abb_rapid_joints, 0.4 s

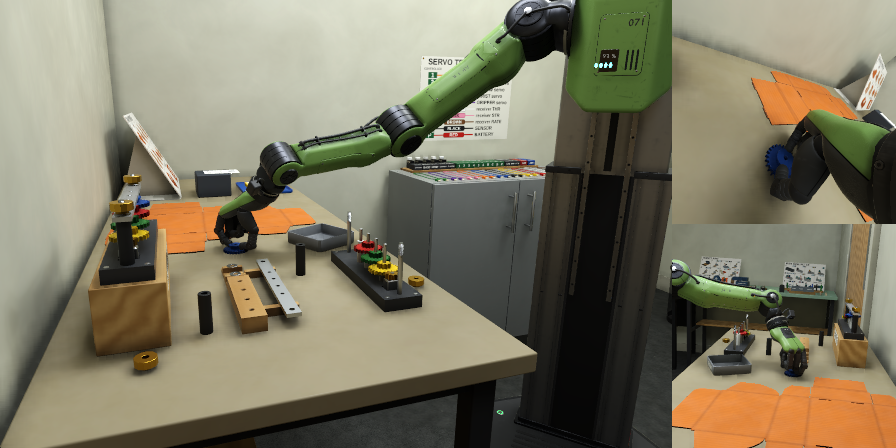R joints 27 42 47 -67 72, 465 -655 2, 0 -4 -100, 1 -100 4, 11, tips 18 28 106, 18 64 108, 7 43 70, -10 40 62. Torso joints 715. Base. Camera 1215 44 312, -83 -50 -24, -52 86 0
MoveAbsJ [27.0,42.4,47.2,-67.4,71.5], vmax, fine, tool0;
g_MoveTo 10.8;
Set_thumb [17.9,28.0,105.7];
Set_index [17.6,64.2,107.7];
Set_middle [6.7,43.3,69.6];
Set_ring [-10.0,40.3,61.6];
Set_torso [715.1];
Set_base [0.0,0.0,0.0];

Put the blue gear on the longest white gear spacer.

MoveAbsJ [26.8,42.5,47.9,-68.0,71.7], vmax, fine, tool0;
g_MoveTo 0.0;
Set_thumb [18.2,31.8,103.9];
Set_index [18.7,57.3,105.2];
Set_middle [6.7,43.3,64.7];
Set_ring [-10.0,41.3,56.7];
Set_base [-0.1,0.0,0.0];
